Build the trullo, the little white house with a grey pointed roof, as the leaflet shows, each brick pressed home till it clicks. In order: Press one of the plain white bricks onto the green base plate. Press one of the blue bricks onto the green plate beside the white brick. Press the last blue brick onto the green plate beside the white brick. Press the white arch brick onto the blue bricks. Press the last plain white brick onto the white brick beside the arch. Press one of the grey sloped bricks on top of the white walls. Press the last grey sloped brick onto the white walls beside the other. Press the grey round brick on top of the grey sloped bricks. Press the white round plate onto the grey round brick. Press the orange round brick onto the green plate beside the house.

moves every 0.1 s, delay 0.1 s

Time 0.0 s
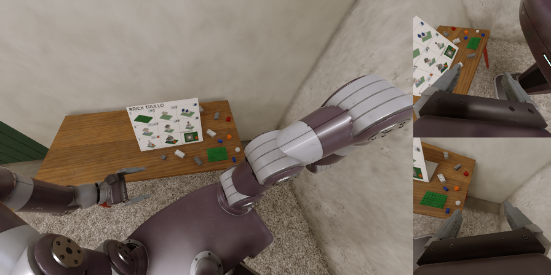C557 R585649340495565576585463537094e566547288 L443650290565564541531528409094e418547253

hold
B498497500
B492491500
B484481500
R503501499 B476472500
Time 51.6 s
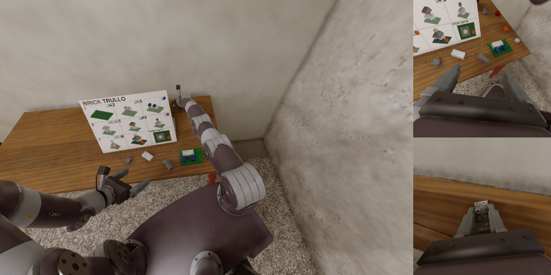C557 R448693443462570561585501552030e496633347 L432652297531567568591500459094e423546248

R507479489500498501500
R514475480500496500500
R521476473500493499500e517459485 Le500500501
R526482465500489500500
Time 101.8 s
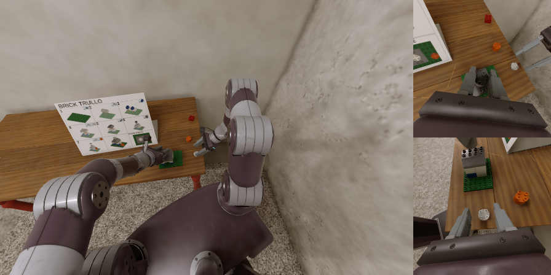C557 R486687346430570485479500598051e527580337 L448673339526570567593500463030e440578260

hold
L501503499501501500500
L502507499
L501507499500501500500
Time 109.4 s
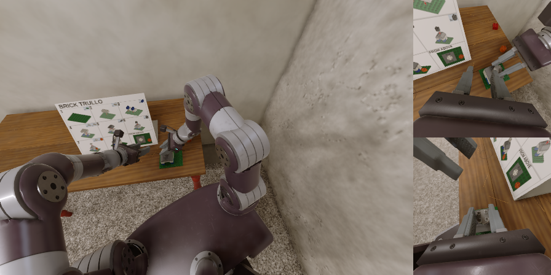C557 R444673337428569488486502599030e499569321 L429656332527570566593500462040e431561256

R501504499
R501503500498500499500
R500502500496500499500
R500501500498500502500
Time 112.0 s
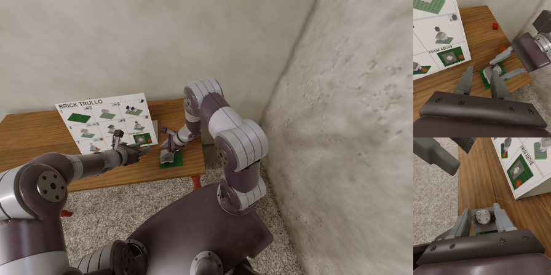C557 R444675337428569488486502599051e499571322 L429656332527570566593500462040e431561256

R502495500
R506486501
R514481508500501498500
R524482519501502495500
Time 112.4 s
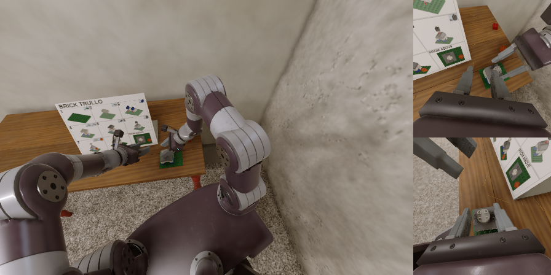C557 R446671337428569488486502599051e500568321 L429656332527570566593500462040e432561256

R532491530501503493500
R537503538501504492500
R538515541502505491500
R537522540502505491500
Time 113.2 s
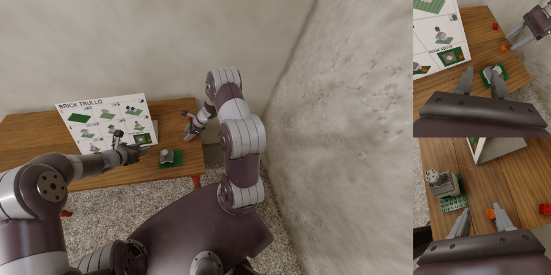C557 R473680366445583498497501600051e513570334 L429656332527570566593500462040e431561256

R498517508501501498500
hold
R499502500
hold
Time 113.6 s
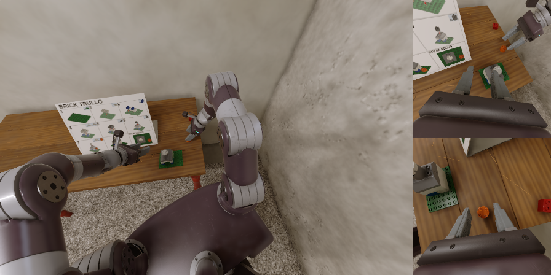C557 R473686370447585499498500600051e512576338 L429656332527570566593500462040e431561256

hold
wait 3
R499505499
R497510499499501500500
R496515499
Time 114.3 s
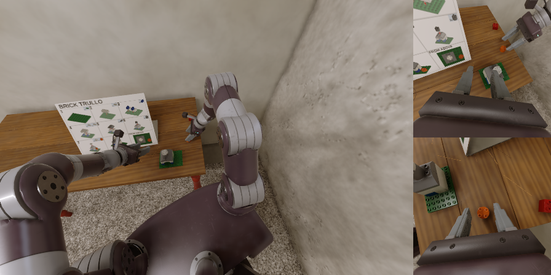C557 R472687370447585499499500600051e512577338 L429656332527570566593500462040e431561256

R497517499499501500500
R499515499
R500512499
hold
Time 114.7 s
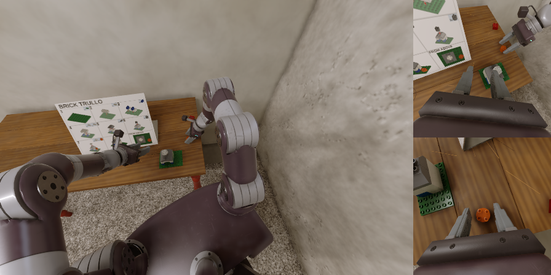C557 R471694370447585498500502600051e510582340 L429656332527570566593500462040e431561256

R501502499
hold
hold
R500500499500500500460
R500500499500500500460
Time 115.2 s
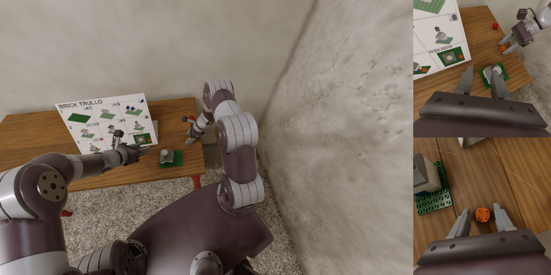C557 R472695370447585499500502600051e510584341 L429656332527570566593500462040e431561256

R500500499500500500463
R500500500
R500499500
R500492499
R500483497
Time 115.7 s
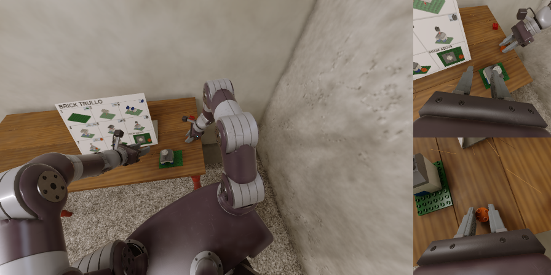C557 R471695370447585498500502600030e510584340 L429656332527570566593500462040e431561256

R497476489500497500500
R494473479500493500500
R490478467500489500500
R487487456500486500500
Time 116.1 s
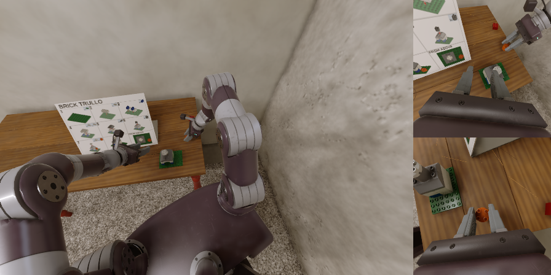C557 R470685365447585497496501600030e510575336 L429656332527570566593500462040e431561256

R485495451500484500500
R485501451500483500500
R486507454500484500500
R488512460500487500500
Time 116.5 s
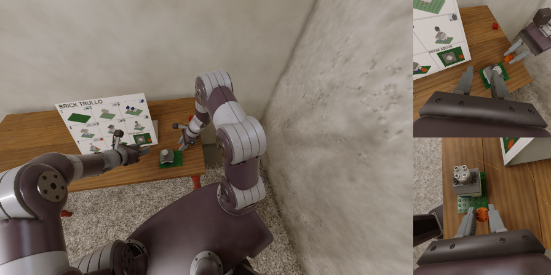C557 R464682346449585486474500597030e505570328 L429656332527570566593500462040e431561256

R493516474500492500500
R497516487499496501500
R499510495499498501500
R500504499
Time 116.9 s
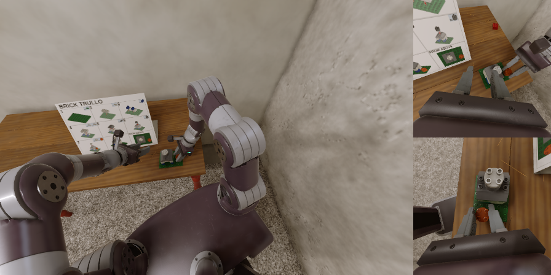C557 R461688334451585479461500592030e500574326 L429656332527570566593500462040e432561256

hold
hold
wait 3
R501503500
R501506501499500500500
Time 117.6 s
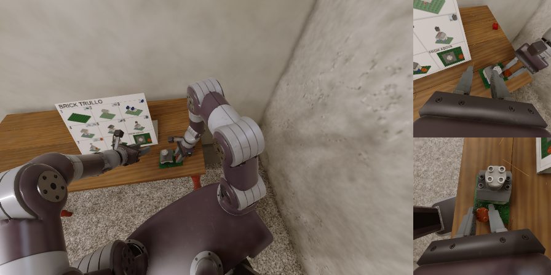C557 R461689334451585479461500592030e500574327 L429656332527570566593500462040e431561256

R501506501
R500505501
R500505500
R500504499
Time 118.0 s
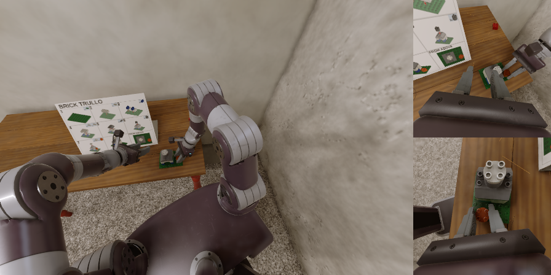C557 R461691335451584478461501592030e500577328 L429656332527570566593500462040e431561256

R500503500498500499500
R500502500496500499500
R501501500498500502500
R501502499502500504500
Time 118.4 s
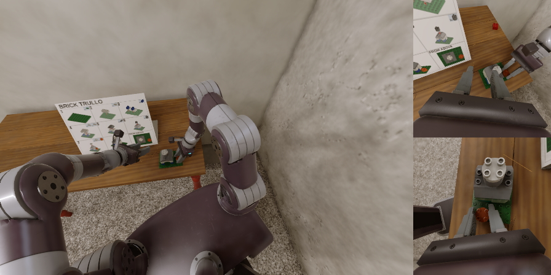C557 R461692335452584475461504592030e499578330 L429656332527570566593500462040e431561256

R501502499505500502500
R500503498506500499500
R500504498503500495500
R500505499499500494500
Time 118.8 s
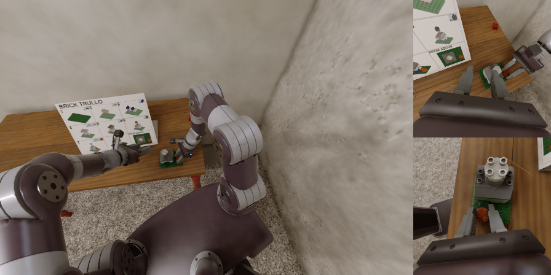C557 R461693335449584480461498592030e500578328 L429656333527570566593500462040e431561256

R500507500498500497500
R500508500498500502500
R501509499
R500511499
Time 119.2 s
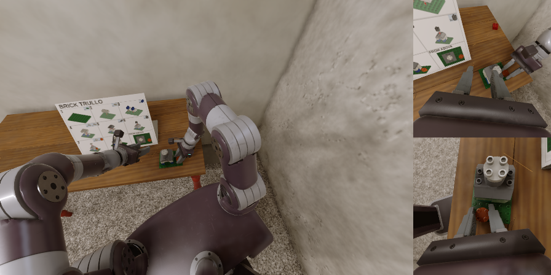C557 R461693335451585478461501592030e499579329 L429656333527570566593500462040e431561256

R500512499
hold
R500509499
R500506499
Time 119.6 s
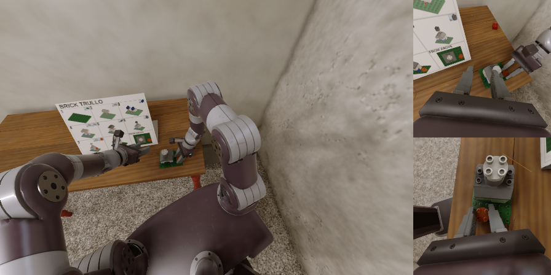C557 R461693336451584478461501592030e499579330 L429656333527570567593500462040e431561257

R500504499500500499500
R500502499
hold
hold
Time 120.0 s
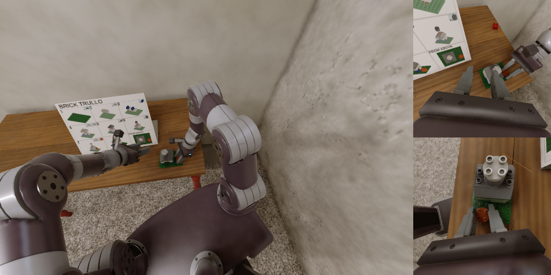C557 R461693335451584478461501592030e499578329 L429656332527570566593500462040e431561256

R501501499500500500511 L500500500500500500540
L500500500500500500540
R500501499 L500500499500500500540
L501500499500500500515
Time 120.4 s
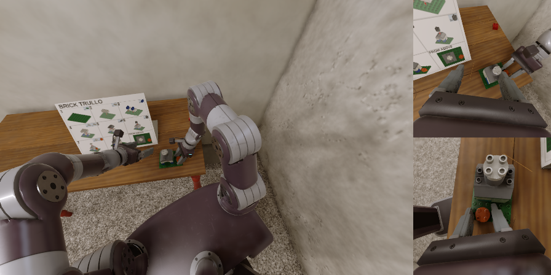C557 R461693335451584478461501592041e500578329 L429656332527570566593500462089e431561256

hold
hold
R502496500
R504488501
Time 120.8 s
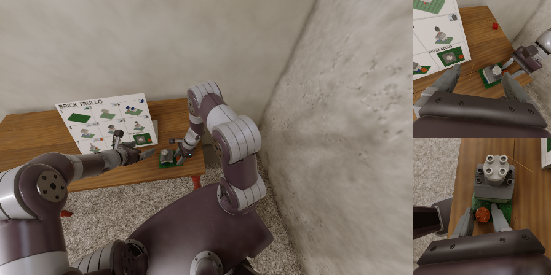C557 R461693335451584478461501592041e499579329 L429656332527570566593500462094e432561256

R508478503
R513468505
R519462507
R524460510
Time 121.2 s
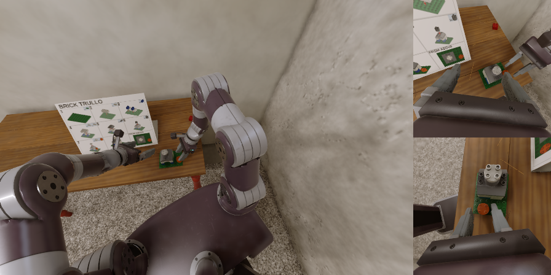C557 R466682336451584478461501592041e503571327 L429656332527570566593500462094e432561256

R527462512
R529466512
R527473510
R521481508
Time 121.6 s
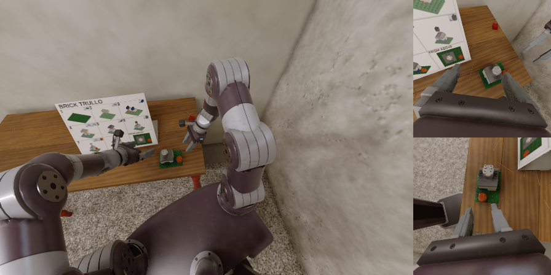C557 R477666342451584479461501592041e513558323 L429656332527570566593500462094e431561256

R513489505
R506496502
hold
hold
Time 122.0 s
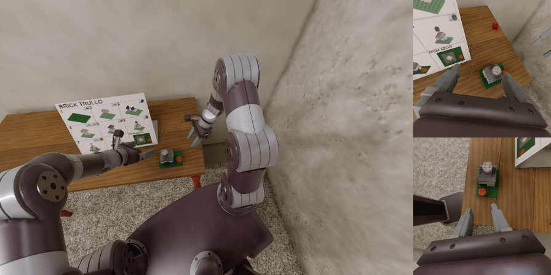C557 R482662343451584478461501592041e518554321 L429656332527570566593500462094e431561256

hold
R500500499500500500540
R500500499500500500540
R500500500500500500540
R500500500500500500520
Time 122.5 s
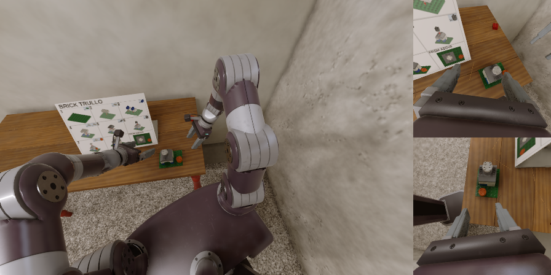C557 R482662343451584478461501592074e518554321 L429656332527570566593500462094e431561256

hold
hold
hold
hold
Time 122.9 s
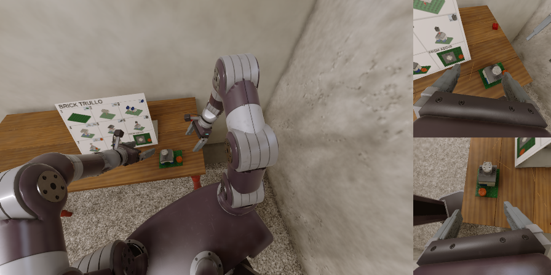C557 R482662343451584478461502592094e518554321 L429656332527570566593500462094e431561256

hold
hold
hold
hold
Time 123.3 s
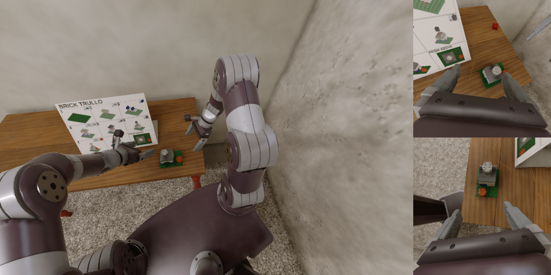C557 R482662343451584478461502592094e518554321 L429656332527570566593500462094e431561256

hold
hold
hold
hold
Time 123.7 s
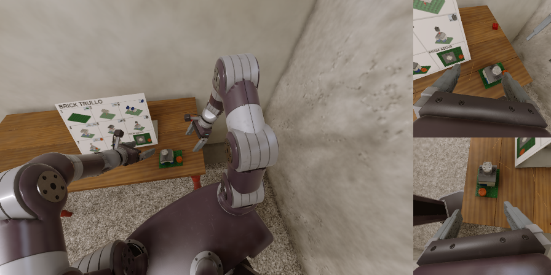C557 R482662343451584478461502592094e518554321 L429656332527570566593500462094e431561256

done
